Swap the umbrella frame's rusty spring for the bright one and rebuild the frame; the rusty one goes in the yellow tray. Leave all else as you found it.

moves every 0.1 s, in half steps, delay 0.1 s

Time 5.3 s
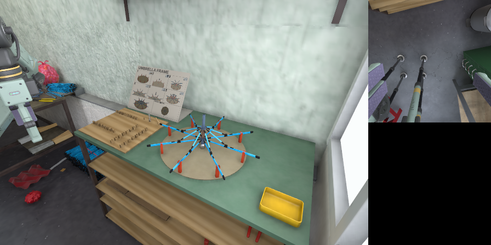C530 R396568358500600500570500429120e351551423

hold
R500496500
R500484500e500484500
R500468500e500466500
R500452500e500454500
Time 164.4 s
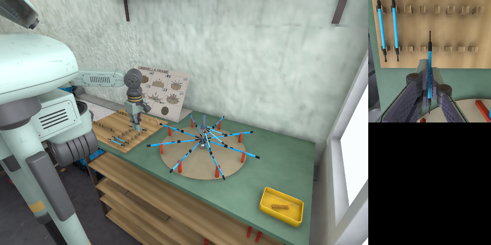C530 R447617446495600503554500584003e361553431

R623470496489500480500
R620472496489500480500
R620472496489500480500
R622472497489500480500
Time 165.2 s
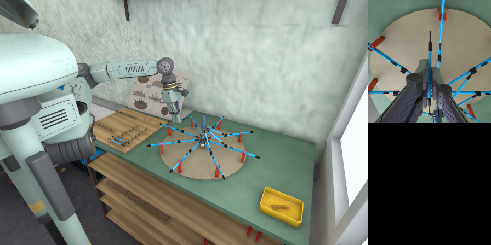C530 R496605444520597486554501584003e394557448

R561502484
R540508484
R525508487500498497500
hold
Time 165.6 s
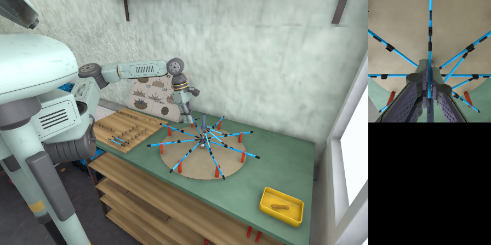C530 R505606441523596486554500584003e401557450

R501502498498500499500
hold
hold
R503510500
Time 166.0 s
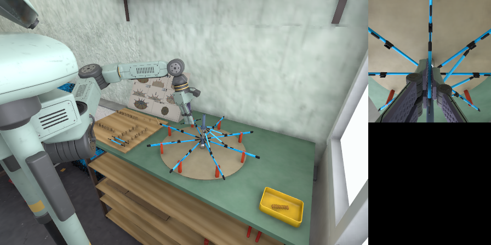C530 R506606441524596485554500584003e401558450

R507520498
R508528497
R505526497
R504524498
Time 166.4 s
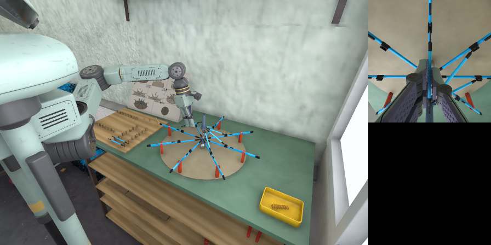C530 R507611440523596485554500584003e402560451

R501522498
R501518498
R501514498
R503510500
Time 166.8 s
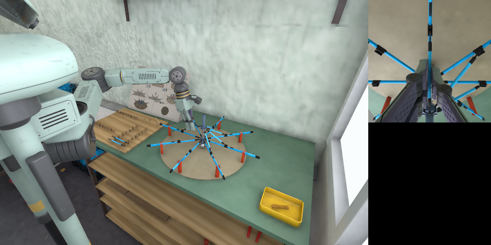C530 R507615440523596485554500584003e402562451

R500508500
R500506500
hold
hold
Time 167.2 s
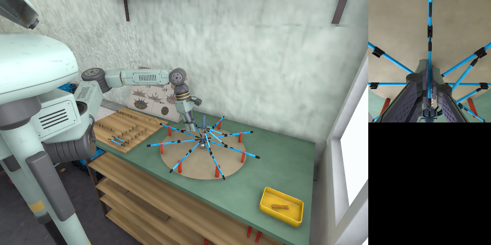C530 R507616440523596485554500584003e402562452

hold
R500500500500500500510
R500500500500500500508
hold
hold
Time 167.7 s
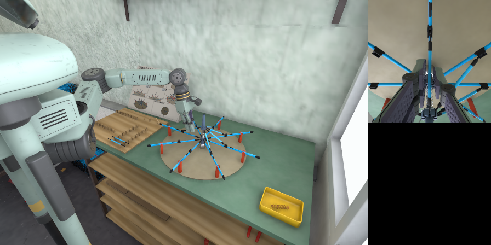C530 R507616440524596485554500584014e402562452

R500494500
R499482502
R493468502502500501500
R482458503
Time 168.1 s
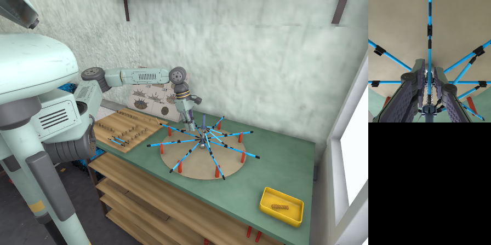C530 R507614440523596485554500584014e402561451

R460464503503500505500
R431484503505500510500
R404502501508500512500
R380514501510500516500
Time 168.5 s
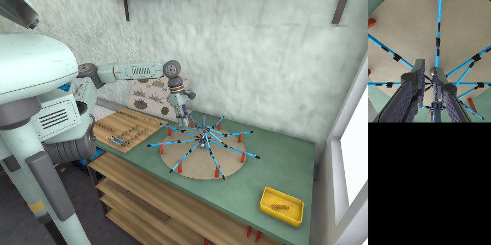C530 R497608441519597488554500584014e397557449

R371518502511500520500
R365522502511500520500
R365522502510500519500
R365524502510500519500
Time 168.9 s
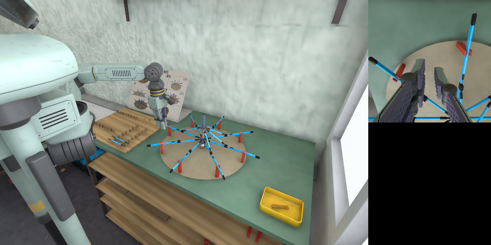C530 R467613441506600497554499584014e373554439

R364524504511500520500
R367524501511500520500
R370522501511500520500
R374524502510500519500
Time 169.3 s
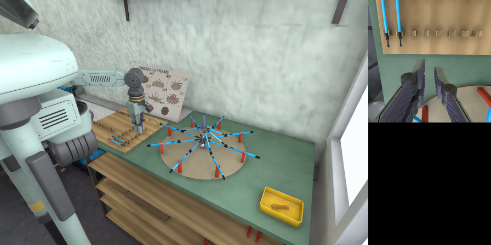C530 R439618442493600506554499584014e354554425

R392526502510500516500
R415528500507500514500
R441528501505500510500
R470524501503500505500
